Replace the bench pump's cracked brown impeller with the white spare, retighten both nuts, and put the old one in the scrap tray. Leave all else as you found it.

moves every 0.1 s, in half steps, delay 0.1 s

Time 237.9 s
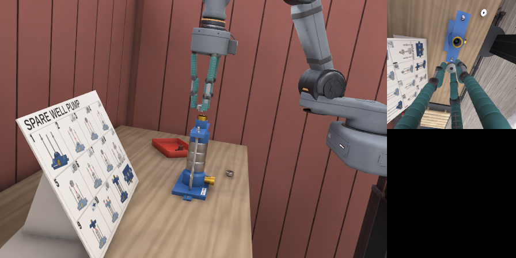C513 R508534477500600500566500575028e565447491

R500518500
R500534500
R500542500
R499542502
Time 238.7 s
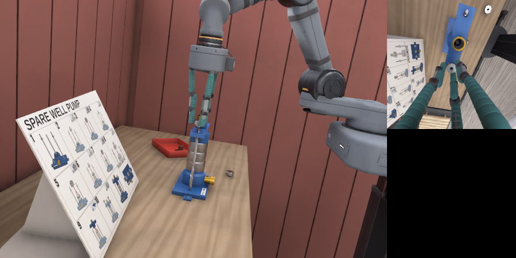C513 R508545478500600500566500575028e561449491

hold
hold
hold
R500506500
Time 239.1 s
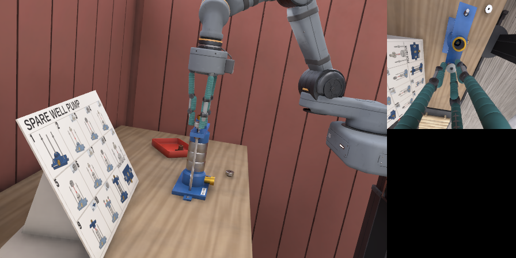C513 R508546478500600500566500575028e561449491

R500512500500508500500
R500510500500544500500
R500504500500584500500
R500502500500602500500
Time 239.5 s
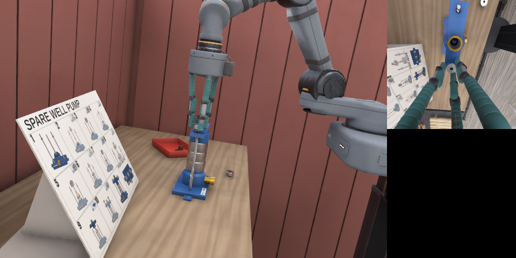C513 R508547477500600500587500549028e561449490

R500502500500606500500
R500502500500606500500
R500502500500606500500
R500502500500606500500
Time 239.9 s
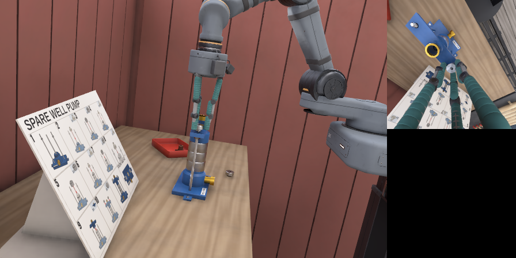C513 R508547477500600500596500472028e561448488

R500502500500606500500
R500502500500606500500
R500502500500604500500e499498484
R500502500500604500500
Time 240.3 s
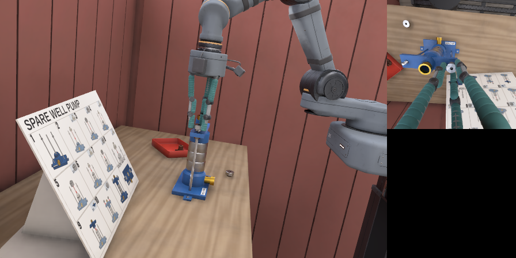C513 R508548477500600500545500411028e561448485

R500502500500604500500
R500502500500606500500
R500502500500606500500
R500502500500606500500
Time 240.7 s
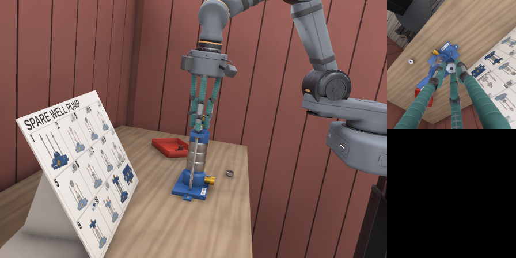C513 R508548477500600500467500406028e561448483

R500502500500606500500
R500502500500604500500
R500502500500606500500
R500502500500606500500
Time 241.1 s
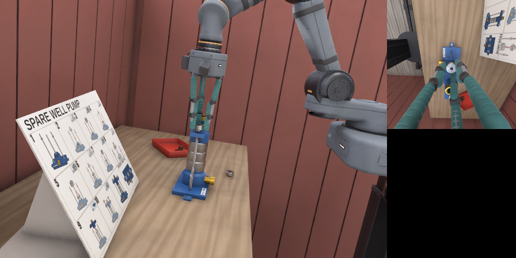C513 R508548477500600500409500458028e561448480

R500502500500606500500
R500502500500606500500
R500502500500606500500
R500502500500606500500
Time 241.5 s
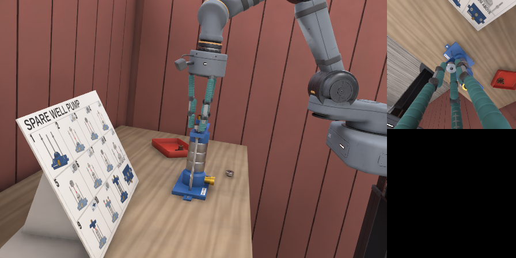C513 R508548477500600500407500537028e562448478

R500502500500604500500
R500502500500606500500
R500502500500598500500
R500502500500562500500
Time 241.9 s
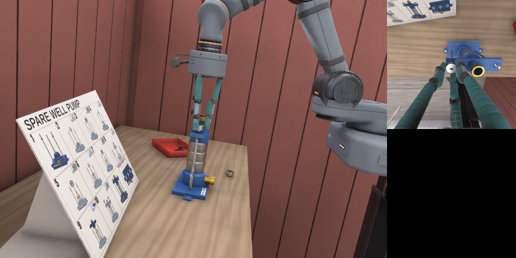C513 R508548477500600500460500592028e562449475

hold
hold
hold
R500502500500496500510
R500500500500488500508
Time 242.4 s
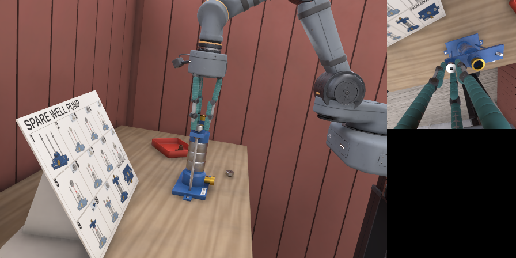C513 R508548477500600500468500595028e562449475

R500500500500452500500
R500500500500414500500
R500500500500396500500
R499500502500396500500
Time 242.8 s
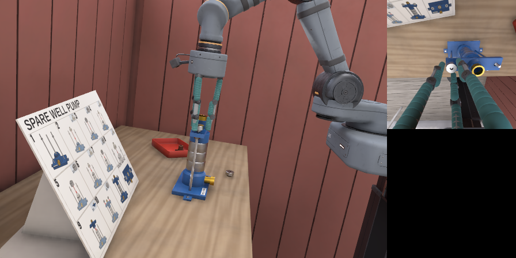C513 R509548477500600500430500571036e562448476

R497500501500396500500
R500500500500396500500
R500500500498396499500
R500500500498396499500
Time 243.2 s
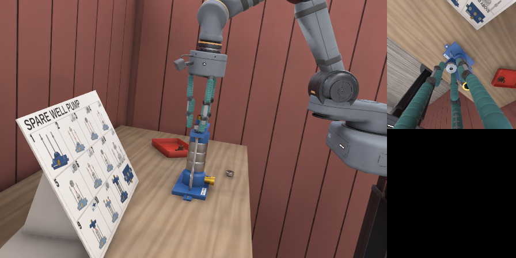C513 R508548478500600501400500499036e561448479

R500500500500396500500
R500500500500396500500
R500498500498396499500
R500500500498396499500
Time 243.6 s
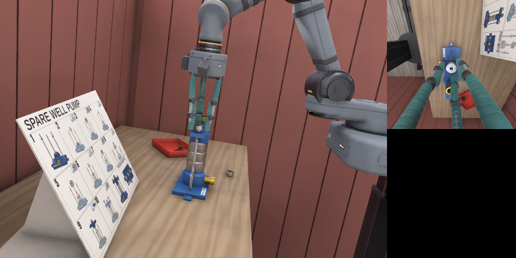C513 R508548478500600501431500428036e561448482

R500500500500396500500
R500500500500398500500
R500500500498396499500
R500500500498396499500
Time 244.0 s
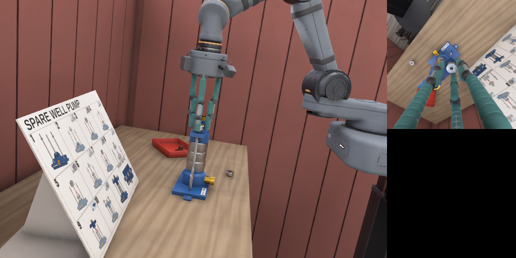C513 R508548477500600500503500400036e561448484

R500500500500396500500
R500500500500398500500
R500500500498396499500
R500500500498394499500
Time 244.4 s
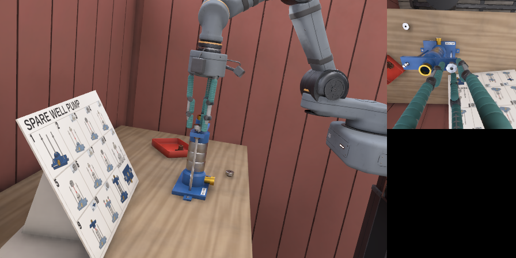C513 R508548477500600500573500432036e561448487

R499500502500396500500
R500500500500398500500
R501502498500396500500
R500502500500394500500
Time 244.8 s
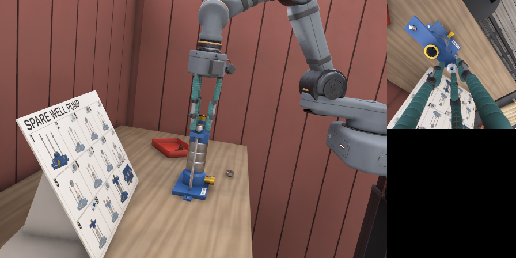C513 R508548477500600500600500505036e561449489

R499500502500396500500
R500498500498404499487
R500500500498438499500
R500500500500482500500
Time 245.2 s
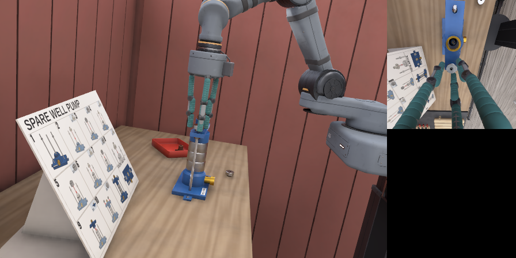C513 R508548478500600500571500571032e560449490

R500500500502538501500
R500500500500582500500
R500500500500600500494
R500500500500604500500
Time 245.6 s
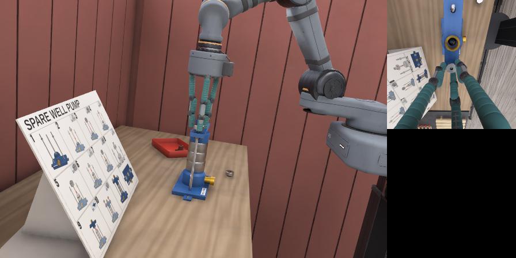C513 R508548477500600500591500541029e561449489

R500500500500604500500
R500500500500602500500
R500500500500604500500
R500500500500604500500
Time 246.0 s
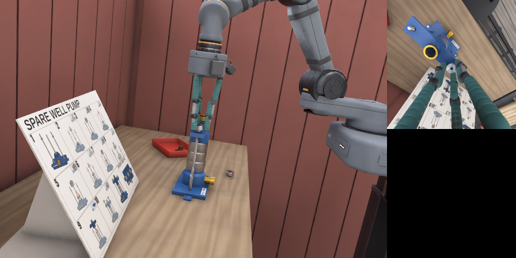C513 R508548477500600500593500464028e561448487

R500500500500602500500
R500500500500602500500
R500500500500604500500
R500500500500602500500
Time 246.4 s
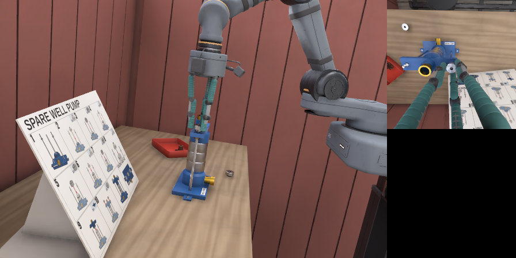C513 R508548477500600500540500408028e561448485

R500500500500602500500
R500500500500604500500
R500500500500604500500
R500500500500604500500
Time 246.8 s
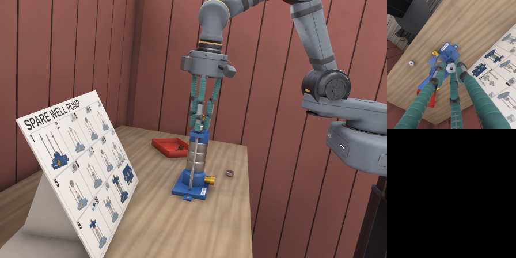C513 R508548477499600500464500407028e561448483

R500500500500602500500
R500500500500602500500
R500500500500602500500
R500500500500604500500
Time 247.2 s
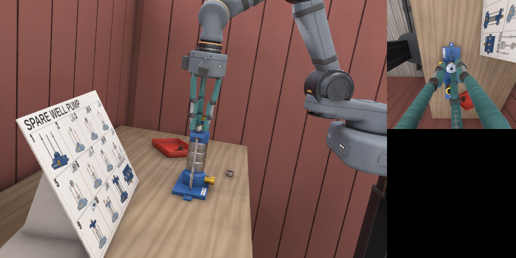C513 R508548477499600500408500460028e562448480

R500500500500604500500
R500500500500604500500
R500500500500602500500
R500500500500604500500
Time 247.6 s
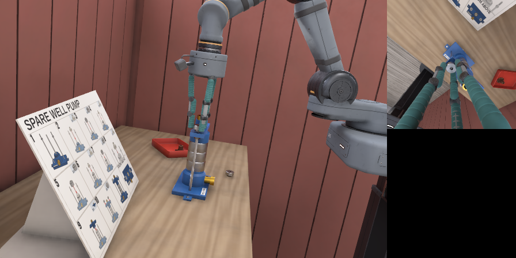C513 R508548477500600500407500537028e562448478

R500500500500602500500
R500500500500602500500
R500500500500602500500
R500500500500594500500
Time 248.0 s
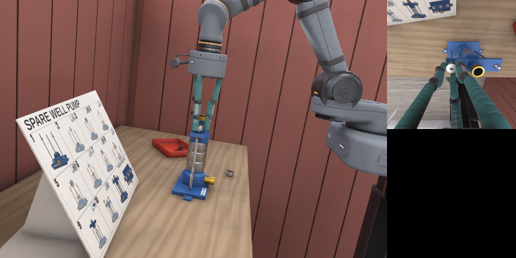C513 R508548477500600500461500592028e562449475

R500500500500558500500
R500500500500522500500
hold
hold
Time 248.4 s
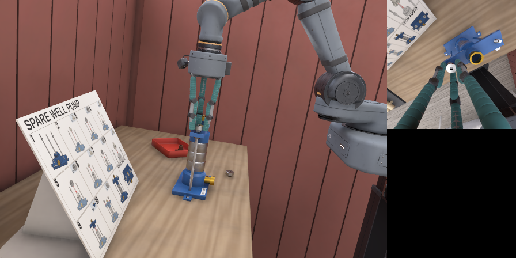C513 R508548478500600500496500600028e562449474

R500500500500496500510
R500500500500486500507
R500500500500452500500
R500500500500416500500
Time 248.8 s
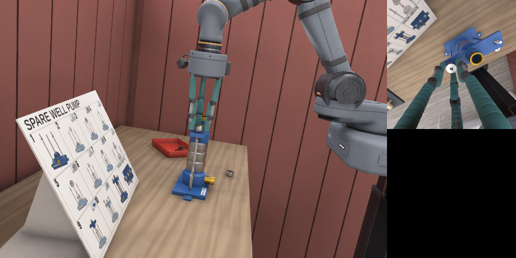C513 R508548477500600500486500599036e562449475

R500500500500400500500
R500500500498396499500
R500500500498394499500
R499500502500394500500
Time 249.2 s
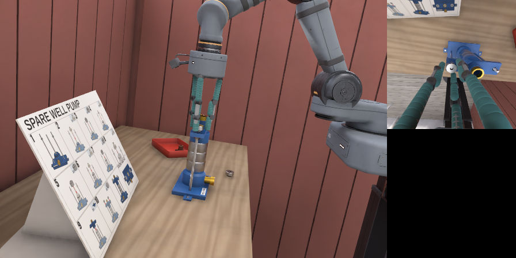C513 R508548477500600500422500563036e561448477

R499500502500396500500
R500500500500396500500
R500500500498396499500
R500500500498396499500
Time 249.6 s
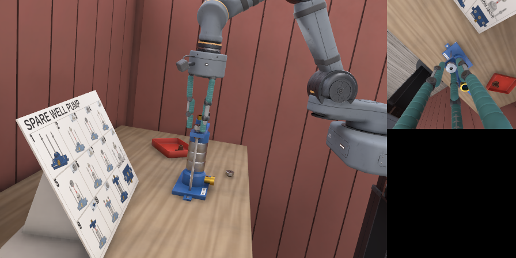C513 R508548477500600501401500487036e561448480

R500500500498398499500
R500500500500396500500
R500500500499396502500
R500500500498396499500
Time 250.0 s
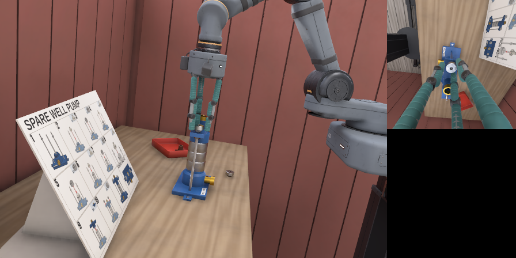C513 R508548478500600501440500420036e561448482

R500500500498396499500
R500500500500396500500
R500500500500396500500
R500500500500398500500
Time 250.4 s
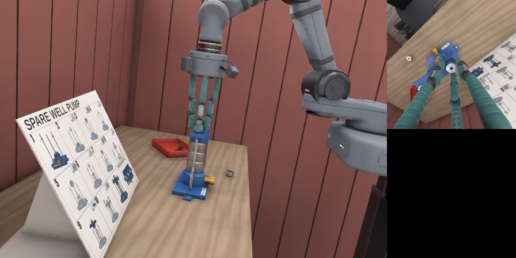C513 R508548477500600500515500401036e561448485

R500500500498396499500
R500500500498396499500
R500500500500396500500
R500500500500396500500
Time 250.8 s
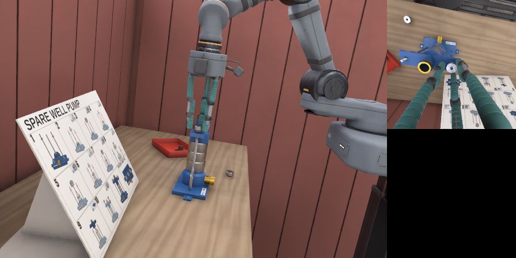C513 R508548478500600500581500442036e561448487

R500500500500396500500
R500500500500396500500
R500500500500396500500
R500500500500404500487
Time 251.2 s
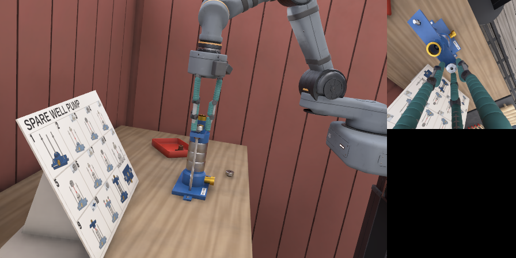C513 R508548478500600500596500527036e561449489

R500500500500438500500
R500500500500482500500
R500500500500538500500
R500500500500584500500
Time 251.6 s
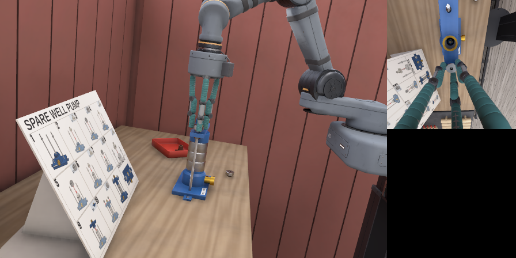C513 R508548477500600500588500548029e561449489

R500500500500602500500
R500500500500604500500
R500500500500604500500
R500500500500604500500
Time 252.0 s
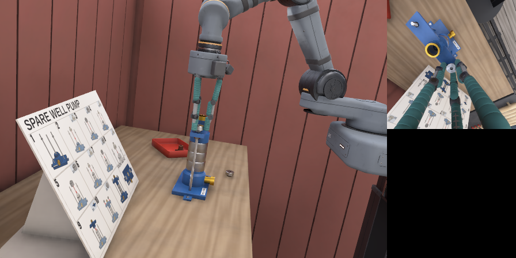C513 R508548477500600500596500474028e561449488

R500500500500606500500
R500500500500606500500
R500500500500606500500
R500500500500604500500
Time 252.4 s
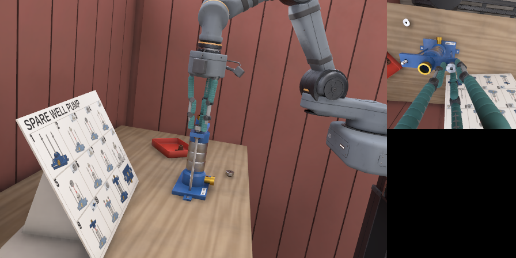C513 R508548477500600500548500412028e561448486

R500500500500606500500
R500500500500606500500
R500500500500604500500
R500500500500604500500
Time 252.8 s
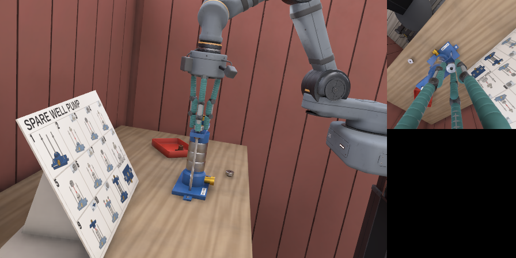C513 R508548477500600500460500408028e561448483

R500500500500606500500
R500500500500606500500
R500500500500604500500
R500500500500606500500
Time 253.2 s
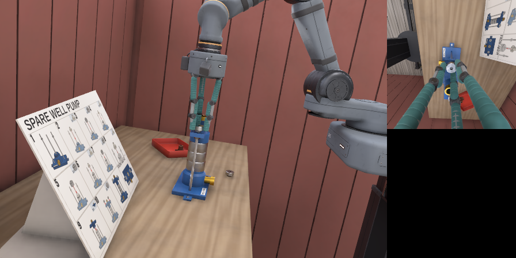C513 R508548477500600500410500456028e561448481

R500500500500606500500
R500500500500606500500
R500500500500604500500
R500500500501604498500
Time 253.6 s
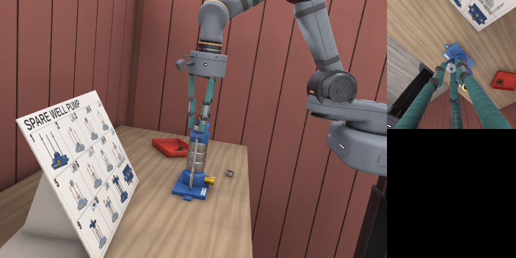C513 R508548477500600500406500534028e562448478

R500500500501606498500
R500500500500606500500
R500500500500606500500
R500500500501596498500
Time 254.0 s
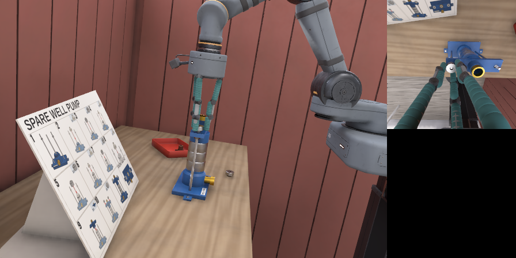C513 R508548478500600500460500592028e562449476

R500500500501562498500
hold
hold
R500500500500500500500
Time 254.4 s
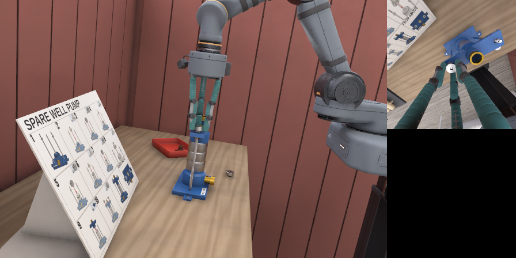C513 R508548478500600500496500600028e562449475

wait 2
R500500500500496500510
R500500500500488500508
R500500500500452500500
R500500500500414500500
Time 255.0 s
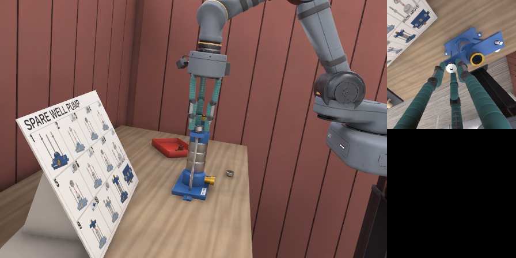C513 R508548477500600500479500598036e562449475

R500500500500398500500
R499500502500398500500
R500500500500396500500
R500500500499396502500
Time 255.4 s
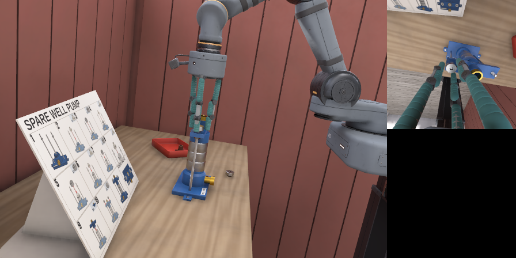C513 R508548477500600501411500545036e561448477

R500500500498398499500
R500500500498396499500
R500500500500396500500
R500500500500398500500
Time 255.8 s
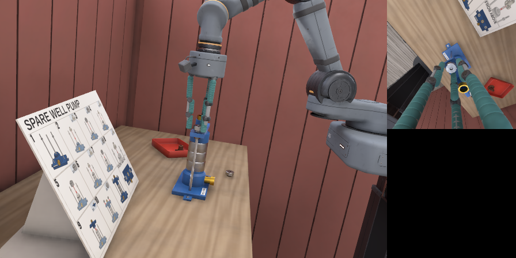C513 R508548478500600500403500477036e561448480

R500500500498398499500
R500500500498396499500
R500500500500396500500
R500500500500396500500
